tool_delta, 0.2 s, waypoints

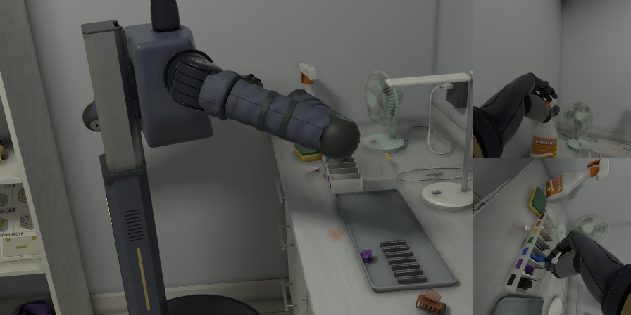R 223 643 1514, 48 88 -7, 15 -1 99, 0, tips 15 35 124, 16 55 126, 7 44 68, -10 41 61, -21 40 55. L 28 521 1758, 98 13 -16, -20 86 -48, 15, tips 15 -32 124, 21 -62 125, 4 -62 125, -13 -62 121, -28 -64 109. Base. Camera 753, -3 39 92, 100 8 0

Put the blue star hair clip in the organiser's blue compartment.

R487514510495491491501t501505498i501494498m500500499r500500499l500500499 L500500500500500500501t501500500m500500500l500500500 B500500500
